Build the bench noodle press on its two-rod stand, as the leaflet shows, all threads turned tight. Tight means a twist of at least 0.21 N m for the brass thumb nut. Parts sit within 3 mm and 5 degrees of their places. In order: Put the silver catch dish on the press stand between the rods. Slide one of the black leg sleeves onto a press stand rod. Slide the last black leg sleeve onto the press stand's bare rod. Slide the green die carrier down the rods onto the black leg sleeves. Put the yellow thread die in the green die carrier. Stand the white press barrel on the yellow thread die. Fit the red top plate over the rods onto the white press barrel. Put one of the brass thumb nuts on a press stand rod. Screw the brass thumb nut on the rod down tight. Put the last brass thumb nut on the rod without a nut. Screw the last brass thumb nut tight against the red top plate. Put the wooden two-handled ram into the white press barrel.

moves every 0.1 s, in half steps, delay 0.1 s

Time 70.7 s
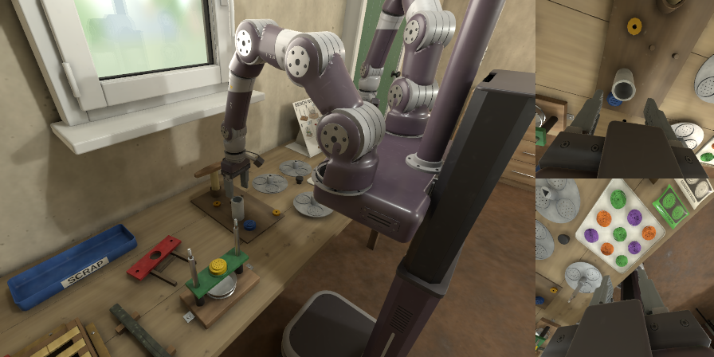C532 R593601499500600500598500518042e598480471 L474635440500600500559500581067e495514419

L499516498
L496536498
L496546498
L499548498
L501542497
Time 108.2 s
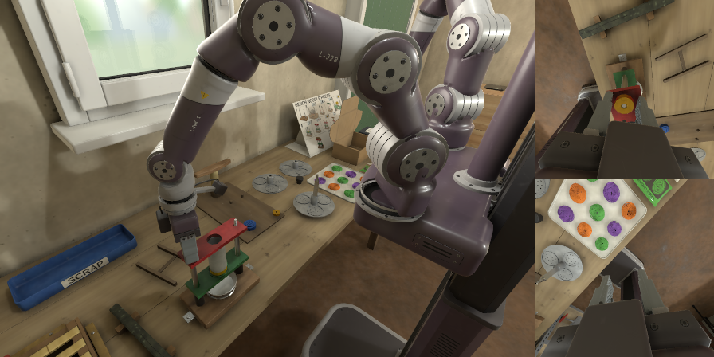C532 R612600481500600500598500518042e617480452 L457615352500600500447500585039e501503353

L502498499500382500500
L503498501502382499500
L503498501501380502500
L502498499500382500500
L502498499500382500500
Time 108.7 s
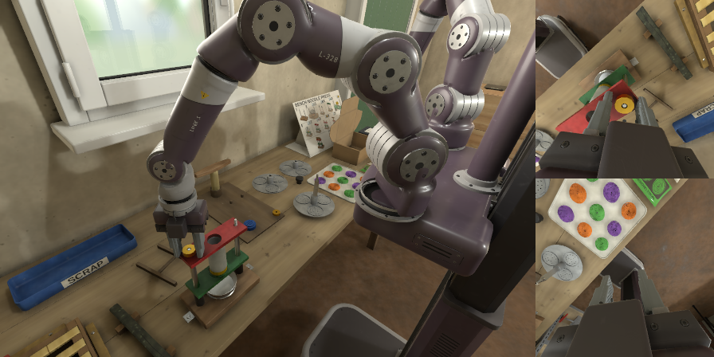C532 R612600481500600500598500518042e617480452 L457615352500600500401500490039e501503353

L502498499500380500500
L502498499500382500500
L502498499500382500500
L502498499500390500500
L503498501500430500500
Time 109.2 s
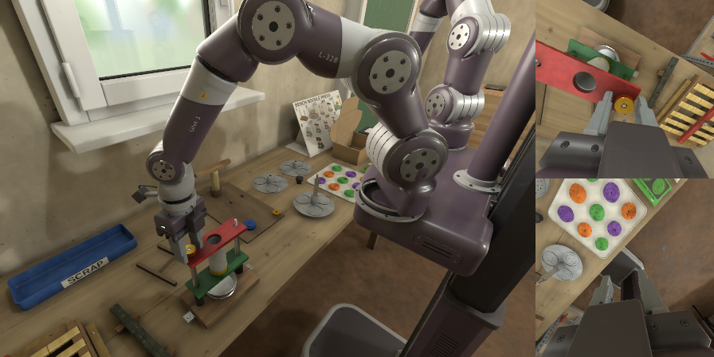C532 R612600481500600500598500518042e617480452 L457615352500600500464500407039e501503353

L503498501500476500500
hold
hold
L502498499501550502461
L502498499501598502500
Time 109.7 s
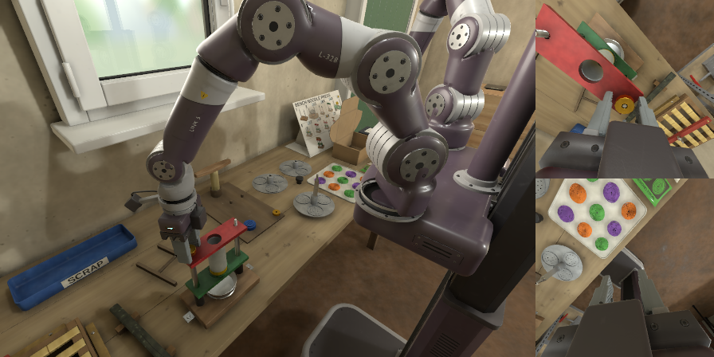C532 R612600481500600500598500518042e617480452 L457615352500600500479500402038e501503353

L502498499498616501500
L502498499498620501500
L502498499500620500500
L502498499501620502500
L502498499501620502500
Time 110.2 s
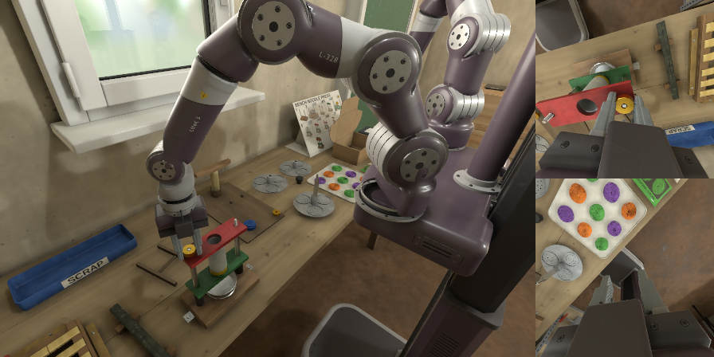C532 R612600481500600500598500518042e617480452 L457615352500600500404500472029e501503353

L502498499500620500500
L502498499498618501500
L502498499499618503500
L502498499501618502500
L502498499500618500500
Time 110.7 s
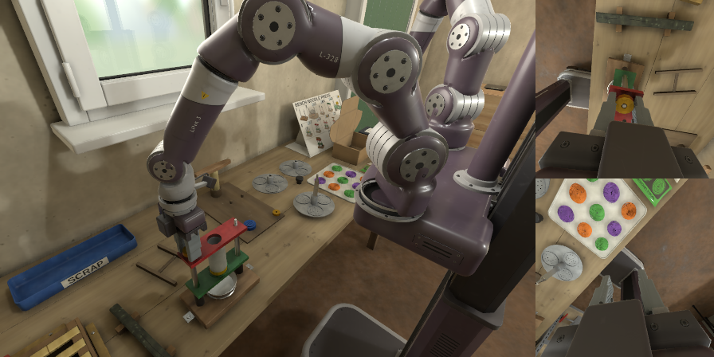C532 R612600481500600500598500518042e617480452 L457615352500600500432500573029e501503353

L502498499500620500500
L502498499500620500500
L502498499500618500500
L502498499500618500500
L502498499501618502500
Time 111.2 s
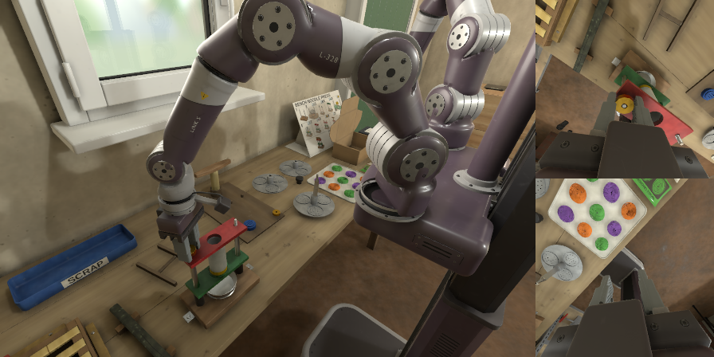C532 R612600481500600500598500518042e617480452 L457615352500600500545500589029e501503353

L502498499501620502500
L502498499500620500500
L502498499498618501500
L502498499498618501500
L502498499498618501500
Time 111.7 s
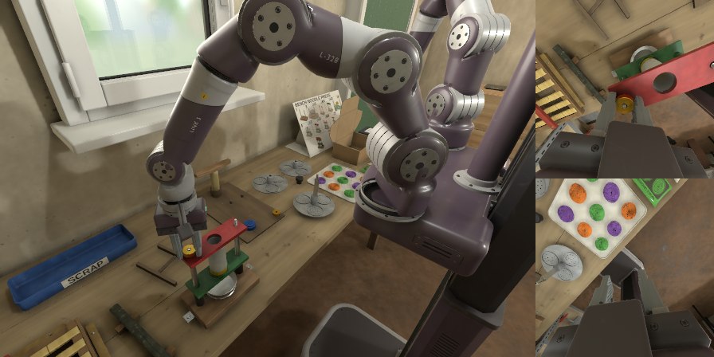C532 R612600481500600500598500518042e617480452 L457615352501600500600499499029e501503353

L502498499501618502500
L502498499501620502500
L502498499499620503500
L502498499499610503500
L502498499501570502500
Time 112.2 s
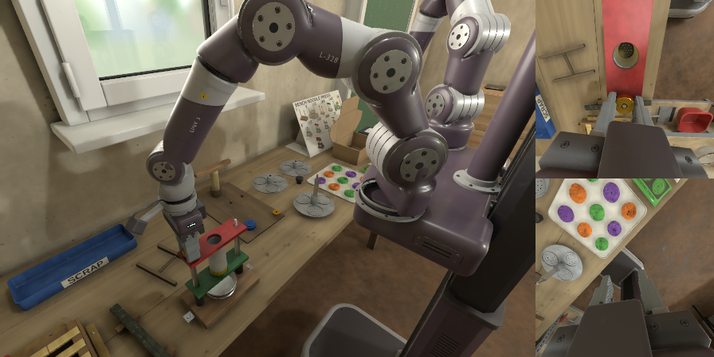C532 R612600481500600500598500518042e617480452 L457615352500600500554500416029e501503353

hold
L502498499500504500500
hold
hold
L502498499500450500510
L502498499500402500500
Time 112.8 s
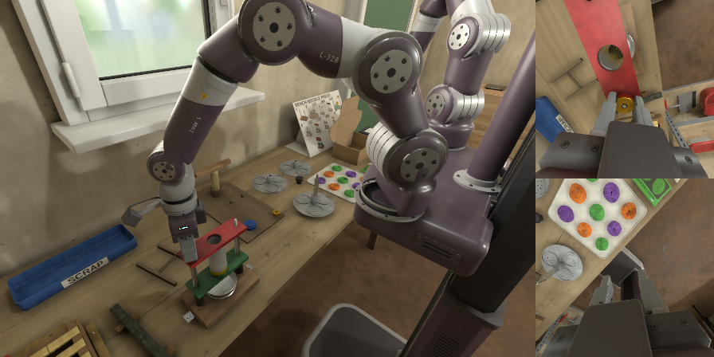C532 R612600481500600500598500518042e617480452 L457615352500600500535500407029e501503353

L503498501500382500500
L503498501500382500500
L502500499500380500500
L502498499500380500500
L502498499502382499500
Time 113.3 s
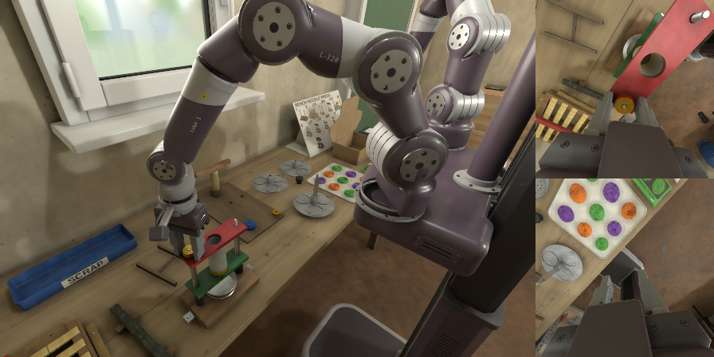C532 R612600481500600500598500518042e617480452 L457615352500600500600500493039e501503353

L503498501502384499500
L502498499500380500500
L502498499500382500500
L503498501500380500500
L503498501500380500500
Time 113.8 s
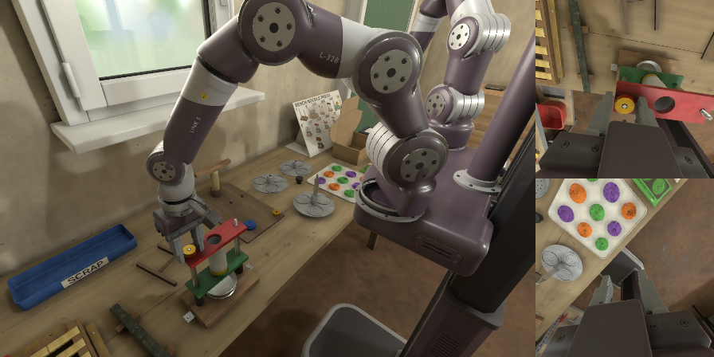C532 R612600481500600500598500518042e617480452 L457615352500600500561500579039e501503353

L502498499500382500500
L502498499502382499500
L502498499502382499500
L502498499500382500500
L502498499500382500500
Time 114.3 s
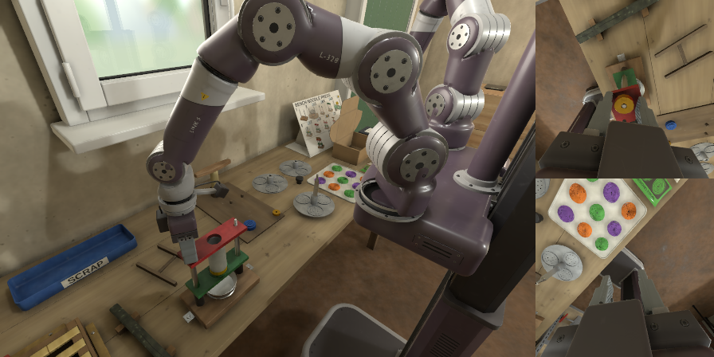C532 R612600481500600500598500518042e617480452 L457615352500600500456500590039e501503353

L503498501500382500500
L503498501500382500500
L502498499500382500500
L502498499500382500500
L502498499500382500500
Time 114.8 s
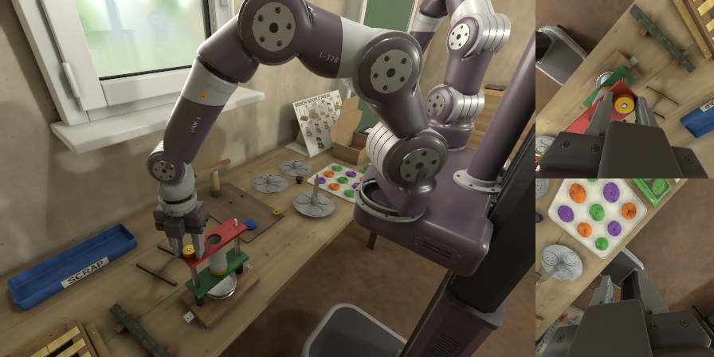C532 R612600481500600500598500518042e617480452 L457615352500600500401500490039e501503353

L502498499500382500500
L502498499501382502500
L503498501501382502500
L503498501500390500500
L502498499500430500500
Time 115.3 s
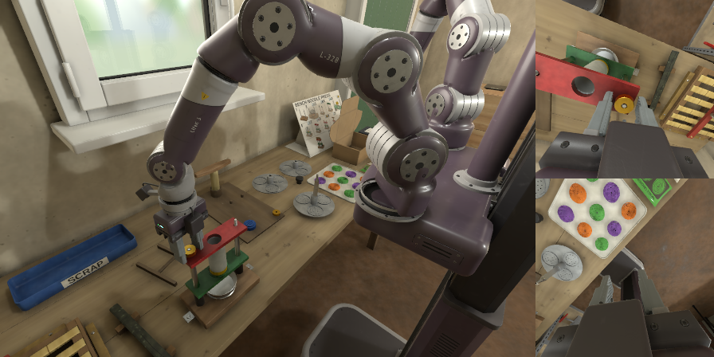C532 R612600481500600500598500518042e617480452 L457615352500600500463500407039e501503353

L502498499500474500500
hold
L502498499500500500500
L502498499500508500461
L502498499500550500500
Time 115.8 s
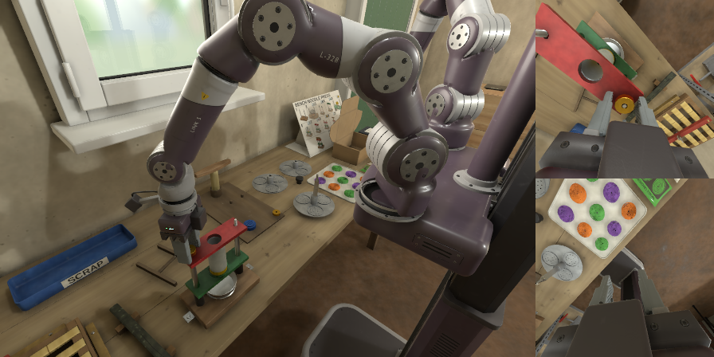C532 R612600481500600500598500518042e617480452 L457615352500600500484500401039e501503353

L503500501500594500500
L502500499500614500500
L502500499500618500500
L502500499501618502500
L502500499501618502500
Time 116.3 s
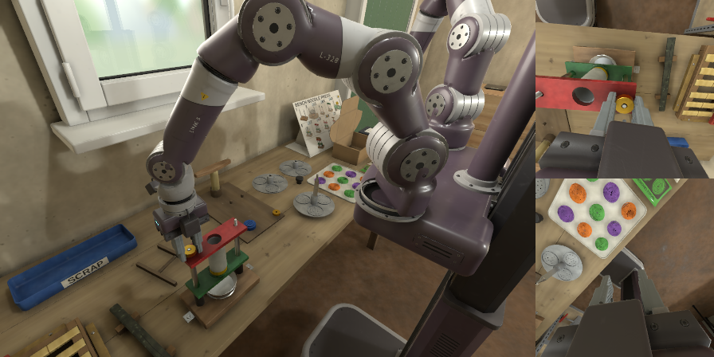C532 R612600481500600500598500518042e617480452 L457615352500600500418500443029e501503353

L502500499498618501500
L502500499498618501500
L502500499501620502500
L502500499501620502500
L502500499501618502500
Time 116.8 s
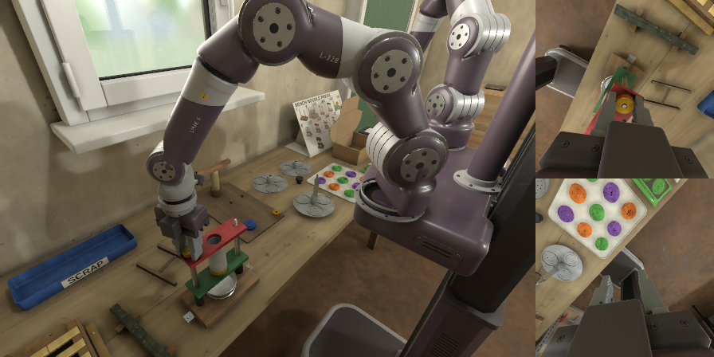C532 R612600481500600500598500518042e617480452 L457615352500600500418500557029e501503353

L502500499501618502500
L502500499501620502500
L502500499501620502500
L502500499500618500500
L502500499500618500500
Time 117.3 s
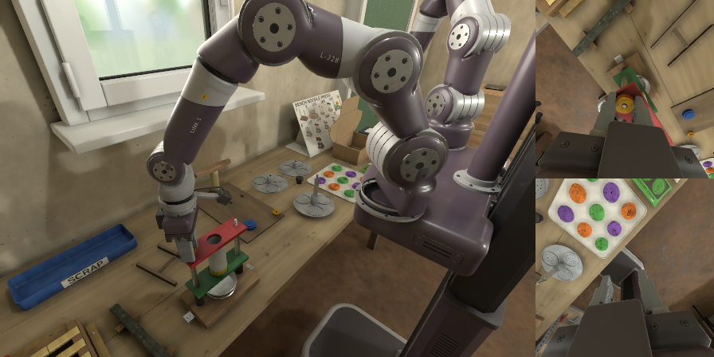C532 R612600481500600500598500518042e617480452 L457615352500600500514500599029e501504353

L502500499501618502500
L502500499501620502500
L502500499498618501500
L502500499498620501500
L502500499498620501500
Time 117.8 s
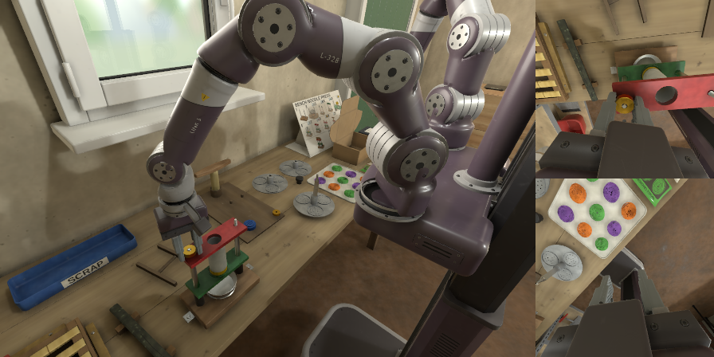C532 R612600481500600500598500518042e617480452 L457615352500600501591499542029e501504353

L503500501501620502500
L503500501501618502500
L503500501499618503500
L503500501499620503500
L503500501501612502500
